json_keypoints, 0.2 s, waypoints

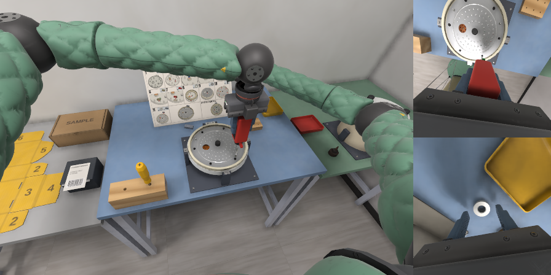R 909 -377 40, 0 0 -100, -52 -86 0, 60. L 533 -193 264, 1 0 -100, 5 -100 0, 42. Base. Head -10 48. Camera 144 -18 683, 66 -11 -75, -17 -99 0
{"right": {"points": [909.4, -377.1, 159.8, 929.8, -342.9, 39.7, 888.5, -411.4, 39.8]}, "left": {"points": [532.6, -192.5, 384.2, 534.8, -224.0, 264.3, 532.0, -162.2, 264.0]}, "base": [0.0, 0.0, 0.000], "head": [-0.169, 0.831]}

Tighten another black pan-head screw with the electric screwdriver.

{"right": {"points": [910.0, -378.1, 158.6, 930.3, -343.8, 38.6, 889.0, -412.3, 38.7]}, "left": {"points": [533.6, -193.5, 384.5, 535.4, -219.8, 264.6, 533.0, -168.1, 264.4]}, "base": [0.0, -0.1, 0.000]}
